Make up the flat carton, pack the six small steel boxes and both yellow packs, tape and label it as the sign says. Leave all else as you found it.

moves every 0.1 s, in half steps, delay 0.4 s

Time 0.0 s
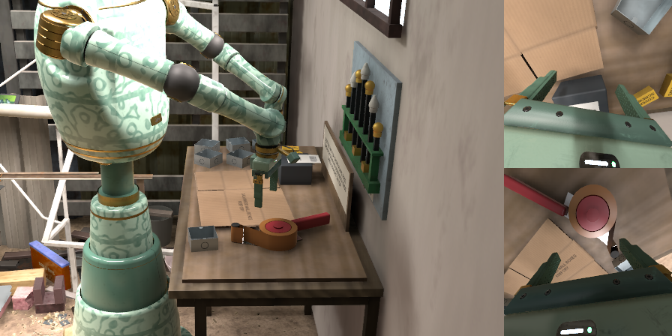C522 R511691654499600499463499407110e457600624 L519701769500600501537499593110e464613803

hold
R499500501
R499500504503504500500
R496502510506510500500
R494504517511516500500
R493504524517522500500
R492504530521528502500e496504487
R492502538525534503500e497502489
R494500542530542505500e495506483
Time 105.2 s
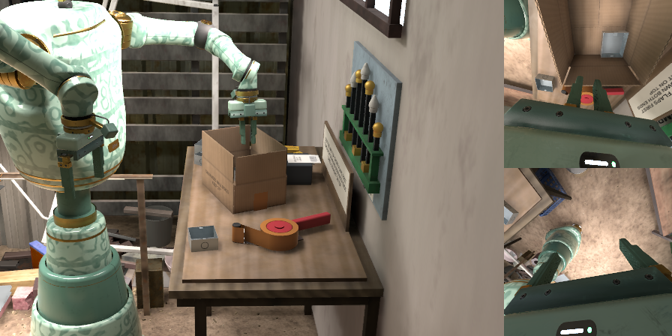C522 R410643562500600500472500404110e353544549 L497667700504599484599498515020e461598771

L456570426497568503500
L456574426496568504500
L456574429496568504500
L457572430496566501500
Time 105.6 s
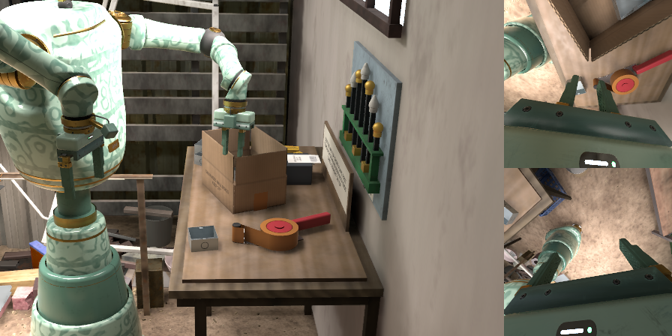C522 R410643561500600500472500404110e354544549 L486671680495599488592500462044e468603755

L461566434496560501500
L465558444497552503500
L477542461499538501500
L485528476499524499500
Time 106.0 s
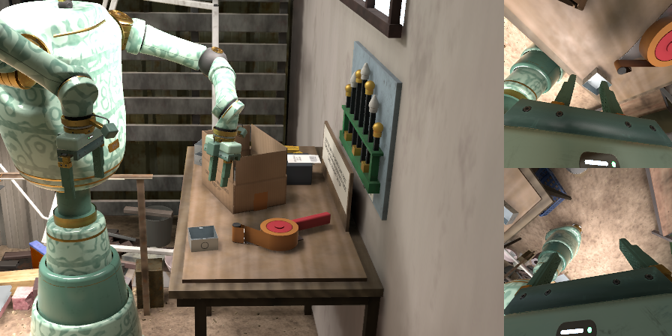C522 R410643562500600500472500404110e353544549 L475689662485599491556501417044e468618733

L495514489499512499500
L497504497
hold
hold
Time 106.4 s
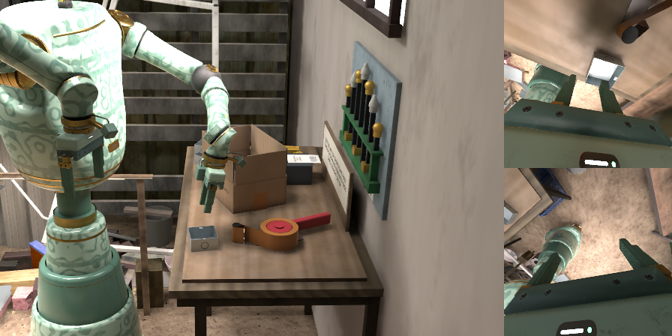C522 R410643561500600500472500404110e353544549 L468700651481598496524501403044e465624720

hold
hold
L501520501500498500500
L503542503500496500500
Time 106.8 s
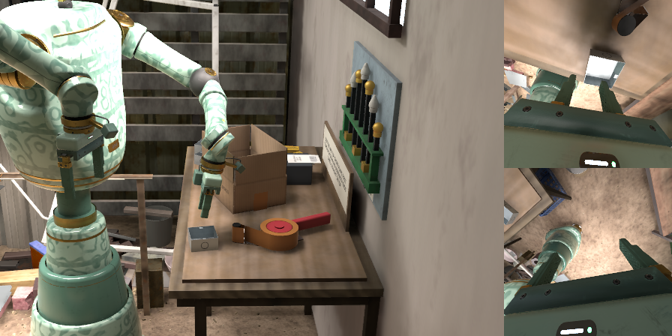C522 R410643562500600500472500404110e353544549 L467701650481598496520500402044e464625720

L503554503
L501556501500498500500
L501550501499498499500e487520487
L500538500499498499460
L501520501500498500460
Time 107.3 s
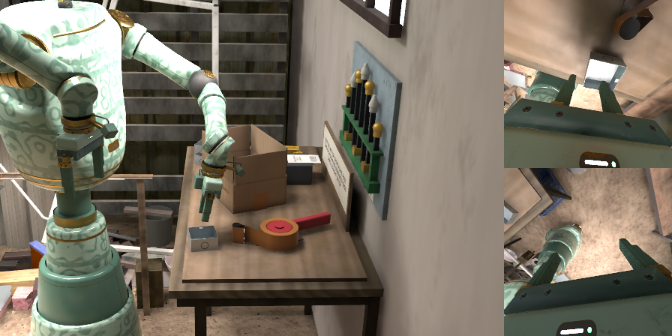C522 R410643562500600500472500404110e353544549 L468706651481598496522500402044e463627719

L500504500500500500468
hold
hold
hold
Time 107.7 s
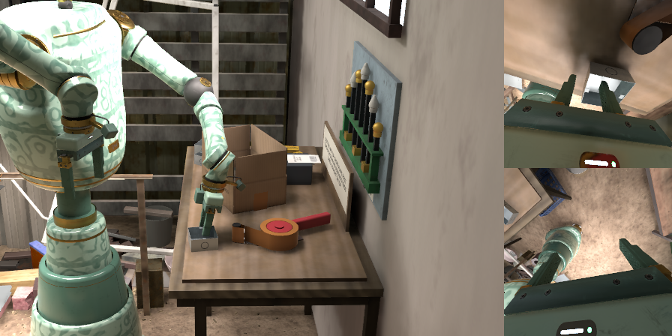C522 R410643562500600500472500404110e353545549 L468717651481598496523500403016e459632716

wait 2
L499496501
L500476503
L504450507
L511424520500498500500
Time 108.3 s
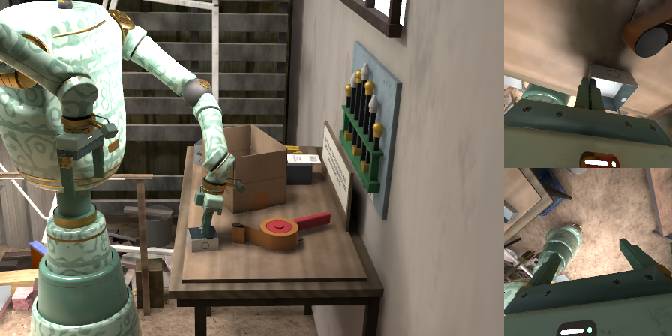C522 R410643562500600500472500404110e353544549 L468717651481598496523500403002e459632716

L518408538500496500500
L526404553501494501500
L530408563501492501500
L534408567500492503500
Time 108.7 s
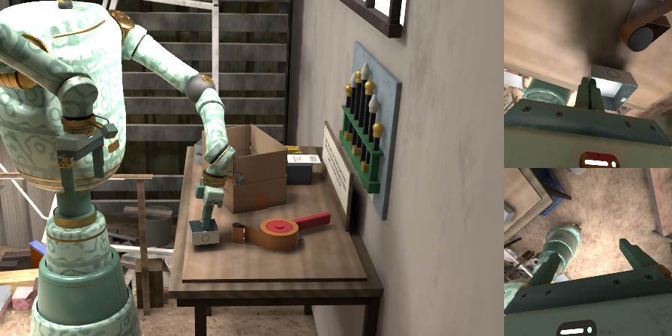C522 R410643561500600500472500404110e353545549 L469708653482598495524500403002e463628721

L534408567500494503500
L533410568501494501500
L534412570500492500500
L534422578500492500500
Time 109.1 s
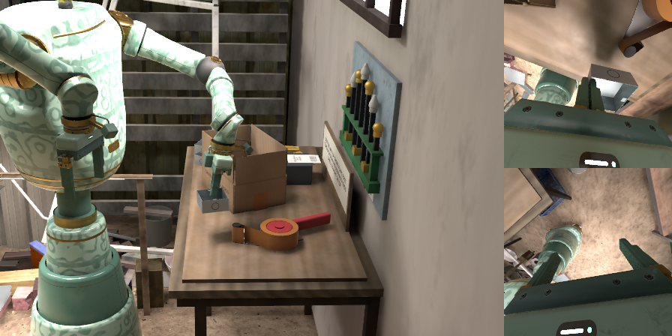C522 R410643562500600500472500404110e353545549 L476688665482598494529499404002e469616736

L533436588501492501500
L531458601501492501500
L528480609501492501500
L524496611500492500500e462484576
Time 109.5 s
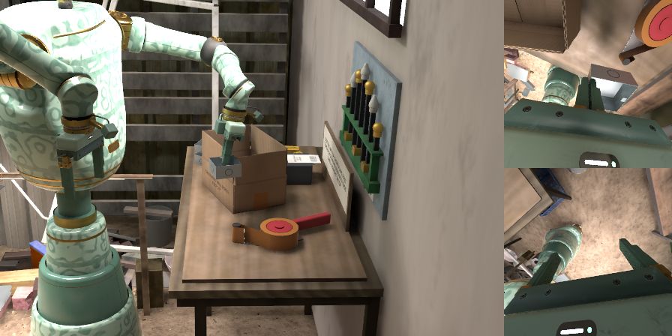C522 R410643561500600500472500404110e353545549 L483669680483598493534499406002e469604752

L518504602500492500500
L513506579500494500500
L509504552
L505502526
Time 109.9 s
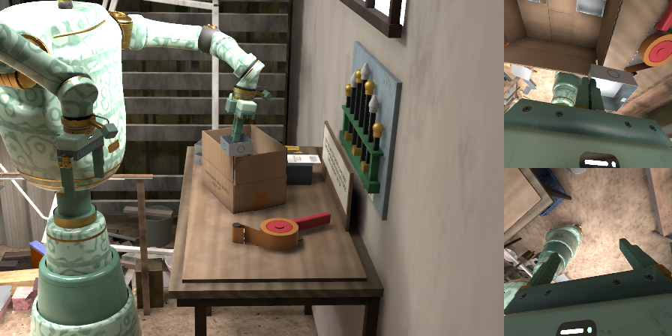C522 R410643562500600500472500404110e353544549 L490664703483598492540500408002e463599769

L501500507
hold
L499498501
L499502501
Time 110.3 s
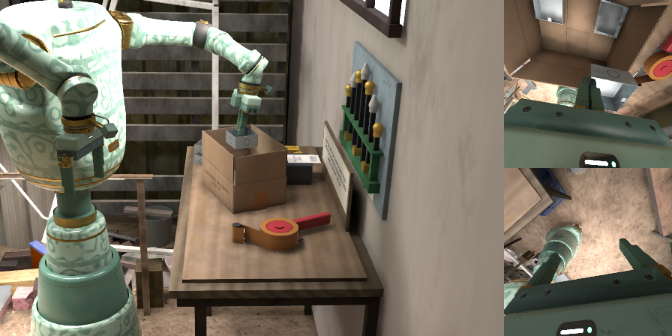C522 R410643562501600500472500404110e353544549 L492665715483598491542499409002e458599776

L500522500500498500500
L500546500
L500574500
L500596500
L499608501500498500500
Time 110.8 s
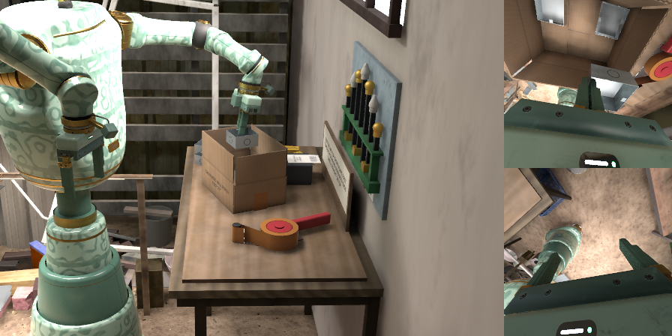C522 R410643562500600500472500404110e353544549 L492665716483598492542500409002e458599776

L500612500
L497610494500498497500
L496604490e503546466
L496586490e502540467
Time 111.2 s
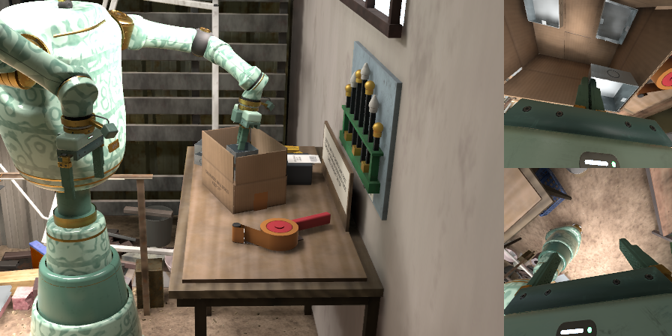C522 R410643562500600500472500404110e353544549 L492683716482598492543500410002e458609772

L497564494
L499546499
L499530499500500500518
L499514499
